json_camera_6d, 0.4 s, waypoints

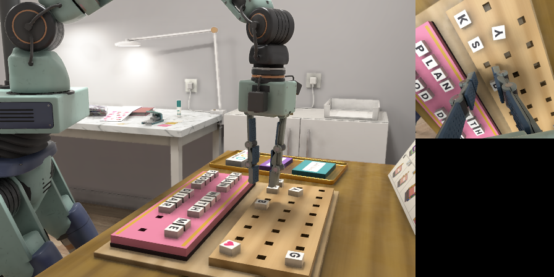R 111 69 820, -1 98 20, 84 12 -53, 31. Base. Camera 307, 0 -98 -20
{"arm": {"position": [0.111, 0.069, 0.820], "rotation": [0.539, -0.161, 0.827, 0.842, 0.120, -0.525], "gripper": 0.031}, "base": [0.000, 0.000, 0.000]}

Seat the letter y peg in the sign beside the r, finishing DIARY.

{"arm": {"position": [0.181, 0.075, 0.852], "rotation": [0.598, -0.154, 0.787, 0.802, 0.126, -0.584], "gripper": 0.031}, "base": [0.000, 0.000, 0.000]}
